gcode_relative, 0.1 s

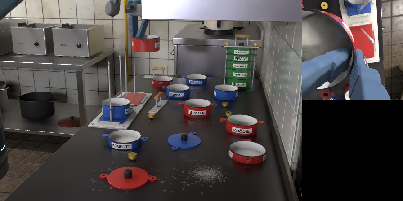R 591 401 284, -1 -1 -100, -86 51 0, 4. Base. Camera 843 -1022 505, -13 94 -32, 99 13 0

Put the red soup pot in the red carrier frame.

G91 G1 X0.7 Y5.7 Z1.9 A0.0 B0.0 C0.0 S0.0
